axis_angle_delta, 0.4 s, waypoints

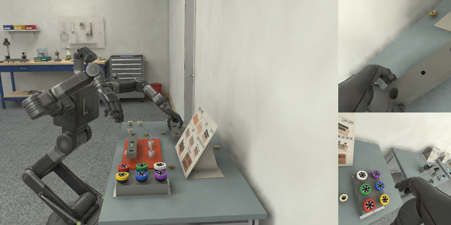R 474 -430 322, 0 0 -100, 88 -47 0, 96, tips 15 -12 123, 21 106 124, 4 106 125, -13 107 122, -28 104 102. L 568 284 53, 0 0 -100, -94 -35 0, 44, tips 15 -16 125, 24 -75 126, 6 -75 126, -10 -40 61, -21 -40 55. Base. Camera 1093 -1653 706, -27 93 -26, 96 28 -1

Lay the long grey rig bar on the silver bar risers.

right position: -0.1 0.0 0.0
left position: 0.4 -3.5 9.6; gripper: 2.9; thumb: 0.3 -3.3 -0.9; index: -0.1 1.7 -0.3; middle: 0.0 1.8 -0.6; ring: 0.0 -0.1 -0.3; little: 0.0 -0.1 -0.2
base: 0.0 0.0 0.0
